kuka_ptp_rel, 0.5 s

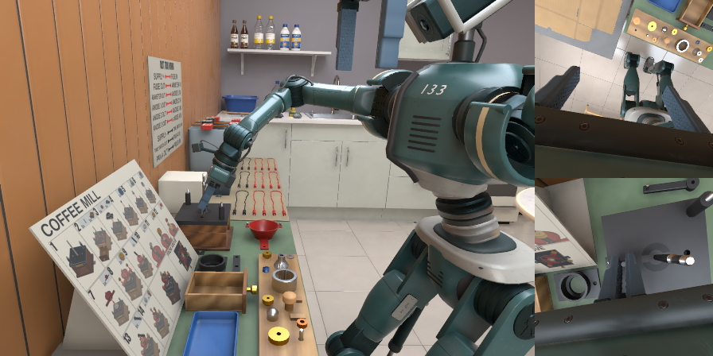R joints 99 52 -119 102 -116 54 67, 546 -271 885, 45 -3 -89, -8 -100 -1, 7. L joints 145 53 -104 101 -51 113 -128, 350 261 1249, 0 0 -100, 0 -100 0, 110. Torso joints 389. Base. Camera 533 688 1224, -16 -95 -26, -99 16 3

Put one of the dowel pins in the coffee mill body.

R: PTP_REL {A1 -1.53, A2 -0.49, A3 -0.13, A4 -0.89, A5 -1.25, A6 -1.05, A7 0.66}
R: GRIP(0.3)
